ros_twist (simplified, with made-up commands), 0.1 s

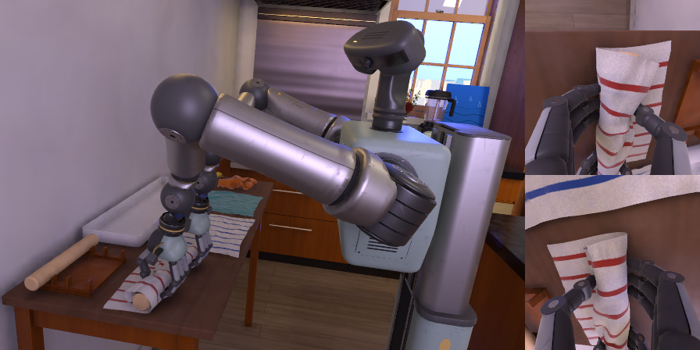R 516 -90 32, 17 -2 -99, -98 10 -17, 42, tips 0 -31 145, 23 29 147, 0 28 147, -23 28 147. L 530 60 32, 18 -2 -98, 98 -11 19, 42, tips 0 35 145, 23 -25 147, 0 -25 147, -23 -26 147. Base. Camera 210 829 545, 12 -96 -27, -99 -14 8

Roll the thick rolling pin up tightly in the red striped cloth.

right_twist: {linear: {x: 0.007, y: -0.004, z: 0.002}, angular: {x: -0.01, y: 0.32, z: 0.08}}
right_gripper: {position: 0.027}
right_thumb: {thumb_x: 0.000, thumb_y: 0.000, thumb_z: 0.000}
right_index: {index_x: 0.000, index_y: 0.000, index_z: 0.000}
right_middle: {middle_x: 0.000, middle_y: 0.000, middle_z: 0.000}
right_ring: {ring_x: 0.000, ring_y: 0.000, ring_z: 0.000}
left_twist: {linear: {x: 0.009, y: -0.004, z: 0.002}, angular: {x: 0.07, y: 0.37, z: -0.01}}
left_gripper: {position: 0.027}
left_thumb: {thumb_x: 0.000, thumb_y: 0.000, thumb_z: 0.000}
left_index: {index_x: 0.000, index_y: 0.000, index_z: 0.000}
left_middle: {middle_x: 0.000, middle_y: 0.000, middle_z: 0.000}
left_ring: {ring_x: 0.000, ring_y: 0.000, ring_z: 0.000}
cmd_vel: {linear: {x: 0.000, y: 0.000}, angular: {z: 0.00}}
